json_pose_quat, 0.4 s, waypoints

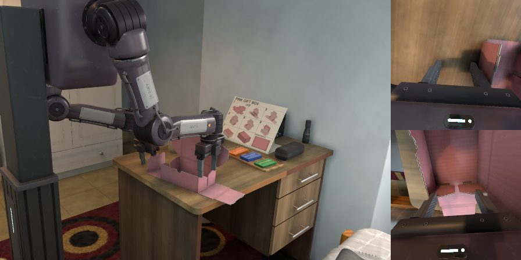R 492 -140 78, 1 0 -100, 98 18 1, 79. L 437 173 16, 17 3 -99, 18 -98 0, 59. Base. Camera -387 -986 610, 66 69 -29, 73 -68 4
{"right": {"position": [0.492, -0.140, 0.078], "rotation": [0.005, 0.641, 0.767, 0.001], "gripper": 0.079}, "left": {"position": [0.437, 0.173, 0.016], "rotation": [0.008, -0.992, -0.091, -0.086], "gripper": 0.059}, "base": [0.000, 0.000, 0.000]}

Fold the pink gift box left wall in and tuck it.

{"right": {"position": [0.488, -0.141, 0.067], "rotation": [0.001, 0.641, 0.767, -0.004]}, "left": {"position": [0.440, 0.163, 0.012], "rotation": [0.009, -0.992, -0.091, -0.086], "gripper": 0.060}}
